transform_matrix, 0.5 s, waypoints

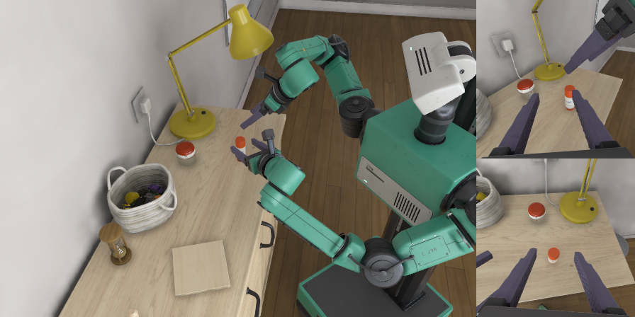R 287 -406 982, 35 -54 -77, -84 -55 0, 62. L 353 -331 960, -8 -94 -34, -100 8 0, 54. Camera 769 367 1717, -35 -62 -70, -85 53 -4
right matrix: 0.421 -0.837 0.349 0.287 -0.641 -0.547 -0.538 -0.406 0.642 0.003 -0.767 0.982; gripper: 0.062
left matrix: -0.030 -0.997 -0.077 0.353 -0.342 0.082 -0.936 -0.331 0.939 -0.002 -0.343 0.960; gripper: 0.054

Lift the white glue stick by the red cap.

right matrix: 0.421 -0.837 0.349 0.289 -0.641 -0.547 -0.538 -0.408 0.641 0.003 -0.767 0.914
left matrix: -0.030 -0.997 -0.077 0.353 -0.342 0.083 -0.936 -0.331 0.939 -0.002 -0.343 0.897
